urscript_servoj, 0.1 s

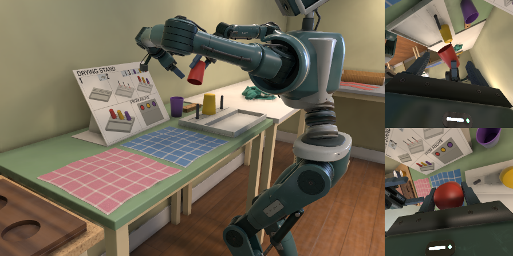R joints 108 36 -95 110 -88 54 83, 476 -3 252, 35 52 -78, 2 -84 -54, 58. L joints 114 54 -113 93 -23 59 70, 483 133 270, -2 -83 -56, 79 -35 50, 88. Torso joints 355. Base. Camera -258 1165 436, 51 -80 -31, -84 -54 3
servoj([1.8838, 0.6212, -1.6593, 1.9213, -1.5396, 0.9396, 1.4552]) # right
rq_move(121) # right
servoj([1.9923, 0.9361, -1.9794, 1.6308, -0.4093, 1.0256, 1.2273]) # left
rq_move(51) # left
set_torso([0.355])
set_base([0.000, 0.000, 0.0000])

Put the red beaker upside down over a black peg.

servoj([1.8774, 0.5747, -1.6923, 1.9045, -1.5524, 0.9962, 1.2677]) # right
rq_move(144) # right
servoj([2.0470, 0.9330, -1.9946, 1.6658, -0.5560, 1.0309, 1.1573]) # left
